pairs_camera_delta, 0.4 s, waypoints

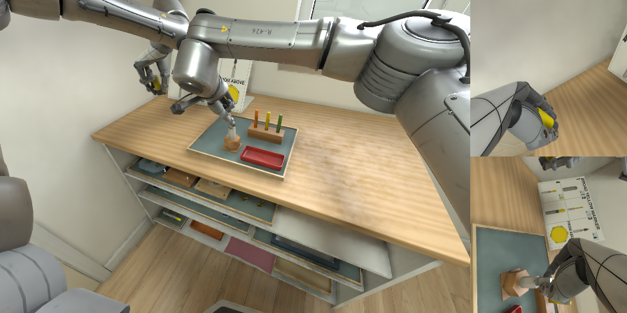R -13 -115 566, 49 57 66, -21 -66 72, 0, tips 17 38 134, 18 62 135, 7 47 76, -11 43 67. L -267 -236 631, 0 74 67, 98 15 -16, 13, tips 16 -35 134, 26 -64 136, 6 -64 135, -11 -47 60. Base. Camera 416, 0 -74 -68

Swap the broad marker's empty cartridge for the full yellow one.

R: position x=+0 y=-34 z=-32 grip=+1 thumb thumb_x=+1 thumb_y=+10 thumb_z=-3 index index_x=+1 index_y=-10 index_z=-3 middle middle_x=+0 middle_y=+0 middle_z=-4 ring ring_x=+0 ring_y=+1 ring_z=-4 | L: position x=+0 y=+0 z=+0 grip=-13 thumb thumb_x=-6 thumb_y=-16 thumb_z=-5 index index_x=-2 index_y=+10 index_z=-3 middle middle_x=+0 middle_y=+6 middle_z=-3 ring ring_x=+0 ring_y=+0 ring_z=+0 | base forward=+0 left=+0 turn_left=+0.0
